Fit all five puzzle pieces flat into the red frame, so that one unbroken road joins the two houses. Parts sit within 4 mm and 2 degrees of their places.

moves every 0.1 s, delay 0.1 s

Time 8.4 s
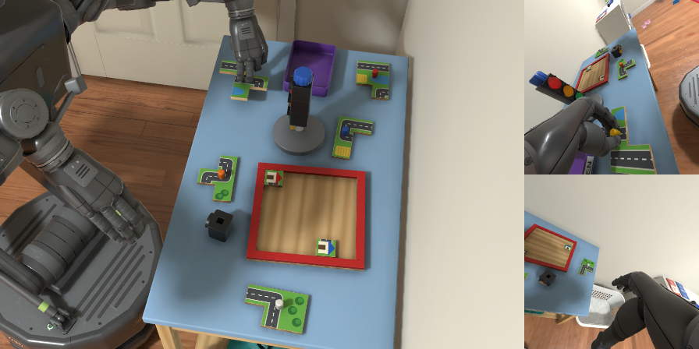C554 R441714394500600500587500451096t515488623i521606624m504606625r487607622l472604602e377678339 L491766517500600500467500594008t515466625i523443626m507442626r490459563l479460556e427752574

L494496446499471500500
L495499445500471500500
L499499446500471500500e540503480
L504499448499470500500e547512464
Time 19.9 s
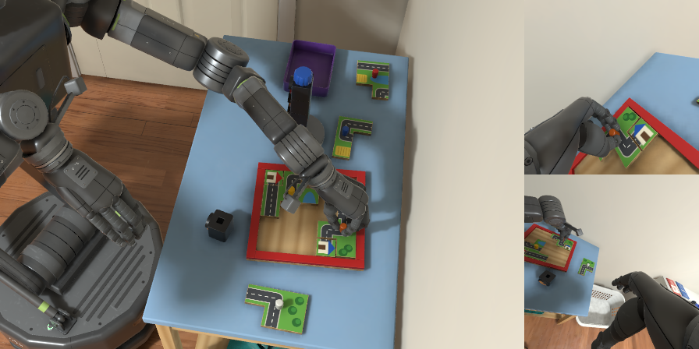C554 R441714394500600500587500451096t515488623i521606624m504606625r487607622l472604602e377677339 L544776421502600500406502535007t515465624i524446626m507440625r490459563l478461557e481740499

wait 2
Lt500497499i500501499
Lt500499500i500501500m500501500
L499499501t500501500i500499500m500499500
Lt500501500i500498500m500498500
Lt500502500i500498500m500498500
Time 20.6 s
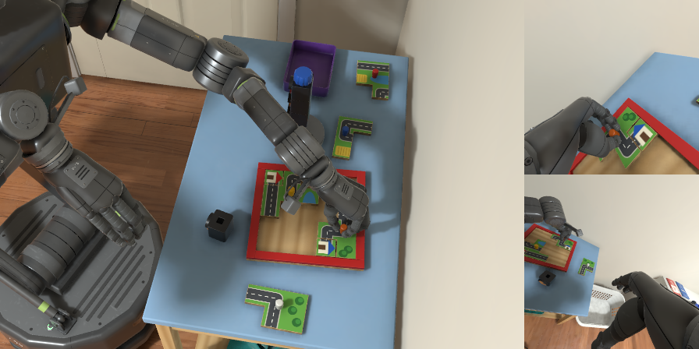C554 R441714394500600500587500451096t515488623i521606624m504606625r487607622l472604602e377677339 L544776421502600500407502536009t515466625i524445626m507440626r490459563l478461557e481740499

Lt500502500i500497500m500498500
hold
Lt501500500i500495500m500501500r500500502l500500501
L499497500t500501500i500495500m499500500l500500502
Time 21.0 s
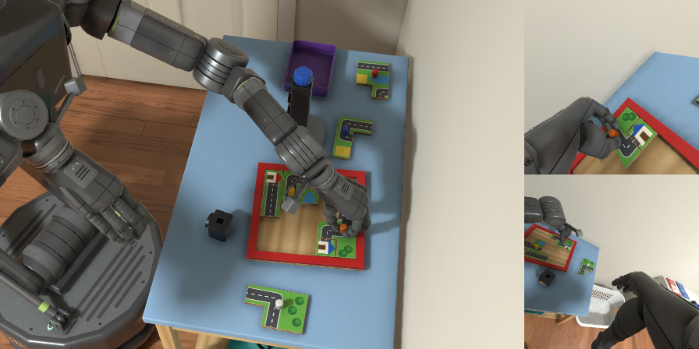C554 R441714393500600500587500451096t515488623i521606624m504606625r487607622l472604602e377677339 L544776421502600500407502536013t515468625i524443625m507438625r490459563l478461557e481740499

L499490500t500506500i500490500m500494500
L499480501t500508500i500491500m500492500r500500502
L499465506500503500500m500494500l501500501
L497455512500506500500e510482514
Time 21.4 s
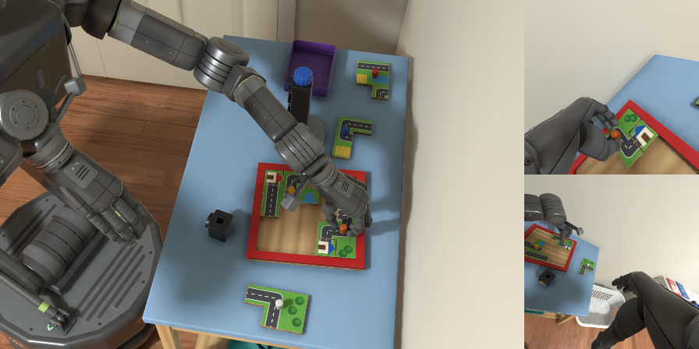C554 R441714393500600500587500451096t515488623i521606624m504606625r487607622l472604602e377677339 L543773421502600500407502536024t515472625i524434625m506433625r490459565l478461559e481738499

L495456524500513500500
L492465536500520500500
L491478545500525501500
L491490548501527501500
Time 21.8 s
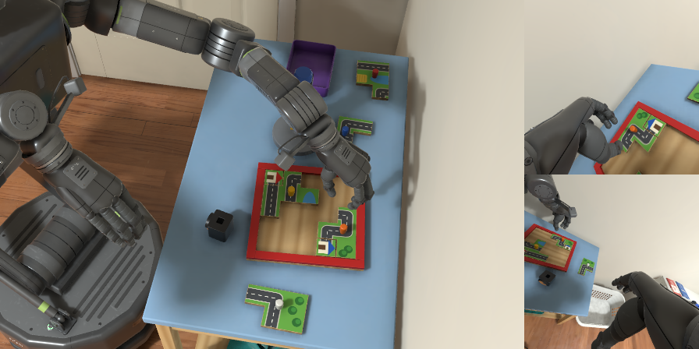C554 R441714393500600500587500451096t515488623i521606624m504606625r487607622l472604602e377677339 L542756430503600500415503553030t515475625i524431625m506431625r490459566l479461559e485733510

L494497549501528501500
L497499548500528501500
L501500547500528501500
L505499547500528501500
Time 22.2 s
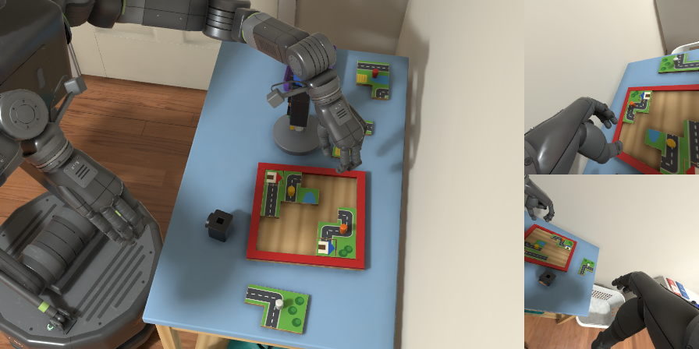C554 R441714394500600500587500451096t515488623i521606624m504606625r487607622l472604602e377678339 L539753453502600500447501585030t515476625i524431625m506431625r490459566l479461559e482731534

L509499547500528501500
L512500546500528500500
L516505546501528500500
L517511544501527500500
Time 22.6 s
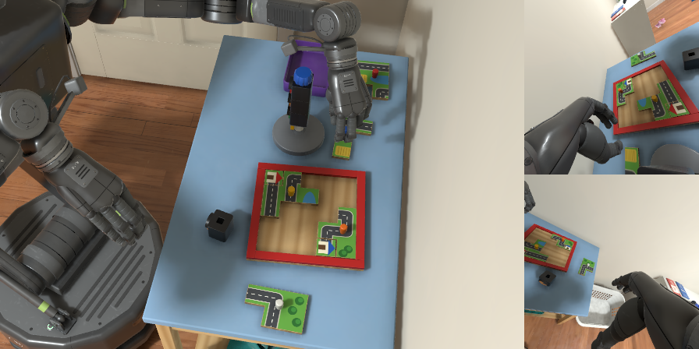C554 R441714394500600500587500451096t515488623i521606624m504606625r487607622l472604602e377678339 L544754473501600499484501599030t515476625i524431625m506431625r490459566l479461559e482728538

L513523536500523500500
L509532525500516500500
L505533515501510500500
L502527507
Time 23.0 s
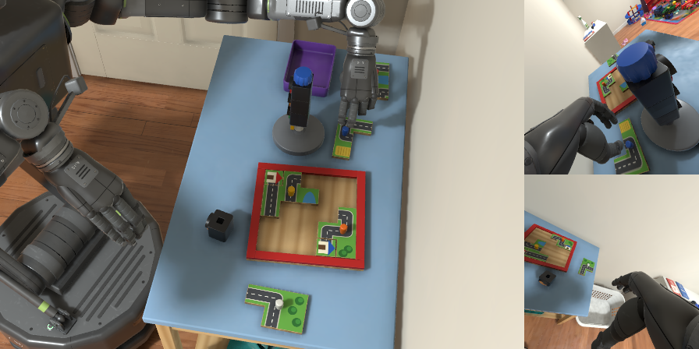C554 R441714394500600500587500451096t515488623i521606624m504606625r487607622l472604602e377678339 L550765486500600499514501599030t515476625i524431625m506431625r490459566l479461559e484726532

L499519502
L499512500
hold
L499500499
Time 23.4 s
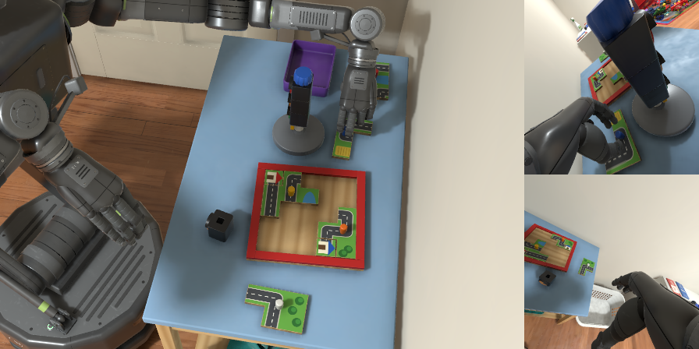C554 R441714394500600500587500451096t515488623i521606624m504606625r487607622l472604602e377677339 L550773488500600499516501599030t515476625i524431625m506431625r490459566l479461559e484728531

hold
hold
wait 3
L498498499
hold
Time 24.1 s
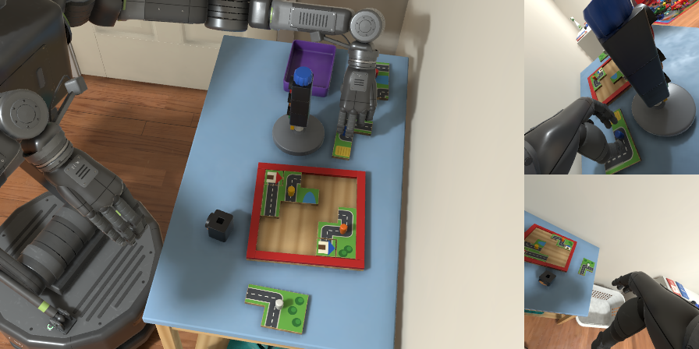C554 R441714394500600500587500451096t515488623i521606624m504606625r487607622l472604602e377678339 L550773487500600499516500599030t515476625i524431625m506431625r490459566l479461559e484728531

hold
hold
L499502500t500497500i500501500m500501500
L499506500t500495499i500502499m500502499r500500499l500500499
L499508500t500494500i500505500m500505500r500501500l500500501
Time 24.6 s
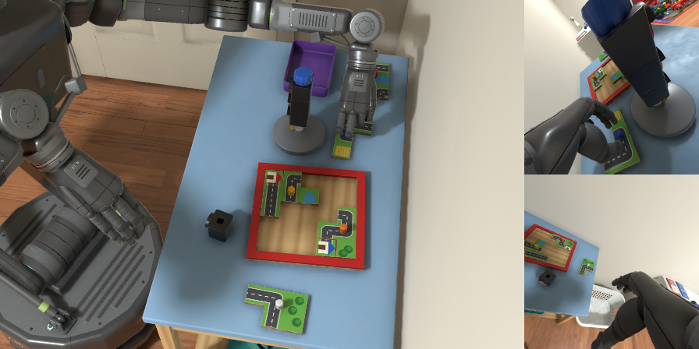C554 R441714394500600500587500451096t515488623i521606624m504606625r487607622l472604602e377678339 L550774487500600499516501599027t515473624i524432625m506432625r490459566l479461559e484729531

L499509500t500495500i500505500m500505500
L499507500m500504500r500500501l500500501
L499504500t500496500i500505500m500505500
L499501500t500496500i500505500m500505500
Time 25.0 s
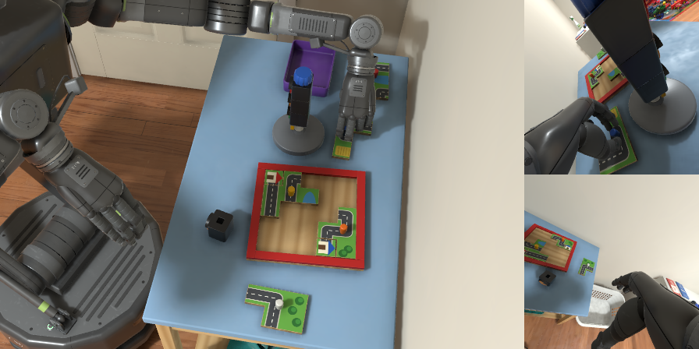C554 R441714394500600500587500451096t515488623i521606624m504606625r487607622l472604602e377678339 L550778487500600499516501599016t515468624i524437625m506437625r490460566l478461560e484730530

Lt500496500i500505500m500505500
Lt500496500i500505500m500505500
Lt499500500i500505500m500501500
Lt500501500i500505500
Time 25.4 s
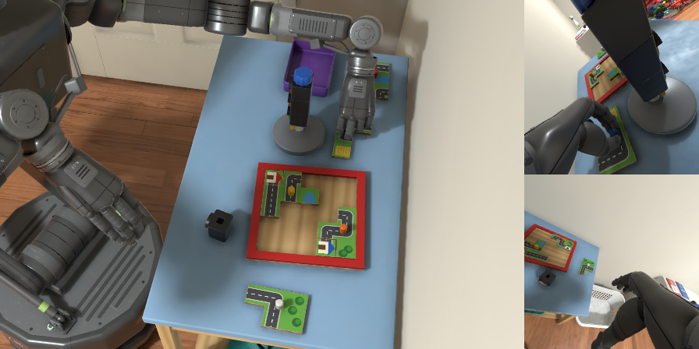C554 R441714394500600500587500451096t515488623i521606624m504606625r487607622l472604602e377677339 L550778487500600499516501599009t515466625i524443626m506441626r490460566l478461560e483730530

Li500506500
Lt500496499i499501499m500502499l501500499
Lt500493498m500503499r500500498l501500498
L499497500i499500499r500500497l501500497
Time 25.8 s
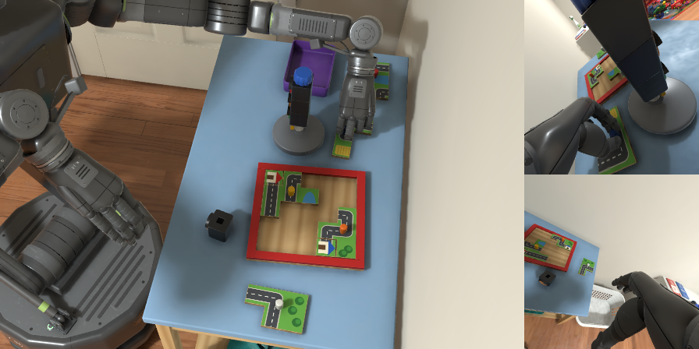C554 R441714394500600500587500451096t515488623i521606624m504606625r487607622l472604602e377678339 L550778487500600499516501599008t515467625i524446626m506441625r490460566l479461560e484730530

L498489500
L498477498t500496499r500499498
L497463494501497500500l500500499
L496452487501493500500e500486510
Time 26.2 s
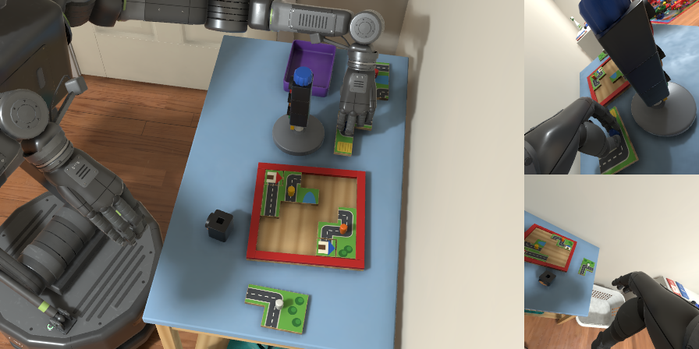C554 R441714394500600500587500451096t515488623i521606624m504606625r487607622l472604602e377678339 L550772487500600500515500599007t515465624i524445626m506441626r490460563l479461557e484729531

L493453475500486500500
L490463464500479500500
L488477455500474500500
L487488452499471500500
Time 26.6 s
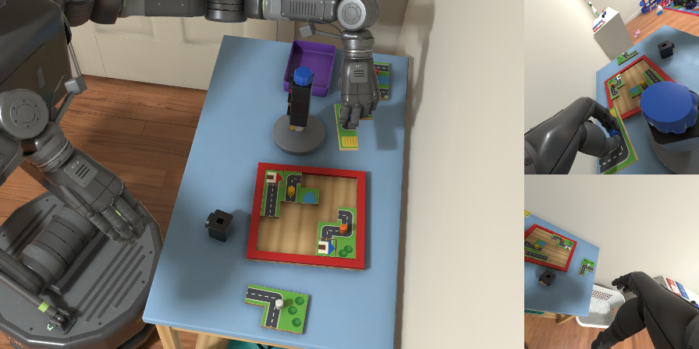C554 R441714394500600500587500451096t515488623i521606624m504606625r487607622l472604602e377677339 L547754473500600501486499599007t515465624i524445626m506441626r490459563l479461557e483726535

L485495452499471500500
L483497453500471500500
L481499454500471500500
L479499455499470500500
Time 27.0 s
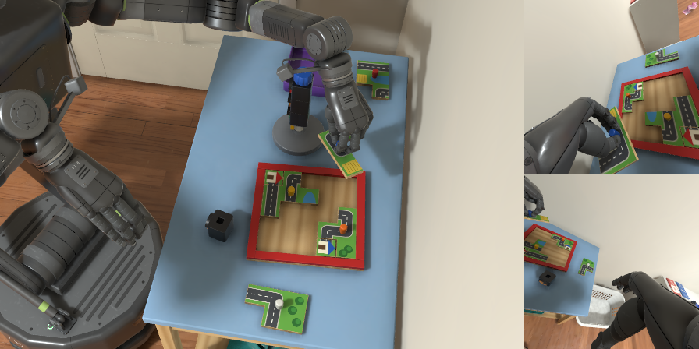C554 R441714394500600500587500451096t515488623i521606624m504606625r487607622l472604602e377677339 L541753455500600501451499587007t515465624i524445626m506441626r490459563l479461557e483729533

L476499457499470500500
L474498459500471499500
L471498460500471499500
L469499462500471500500
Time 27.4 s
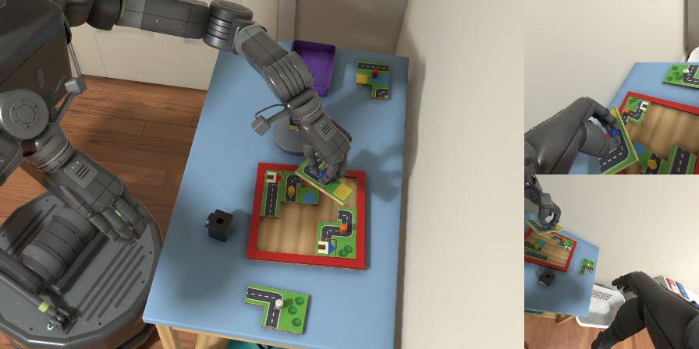C554 R441714394500600500587500451096t515488623i521606624m504606625r487607622l472604602e377677339 L529753435501600501416500554007t515465624i524445626m506441626r490459563l479461557e484733518

L467503462500470500500
L467508463500471500500
L471520468500475500500
L478531476500480500500e488513467
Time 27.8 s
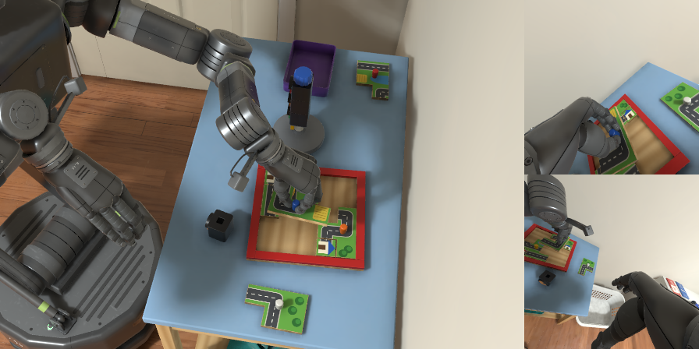C554 R441714393500600500587500451096t515488623i521606624m504606625r487607622l472604602e377677339 L517756421500600501402500520007t515465624i524445626m506441626r490459563l479461557e483736502

L487534487500488500500
L493531494500495500500
L498522499
L499513501
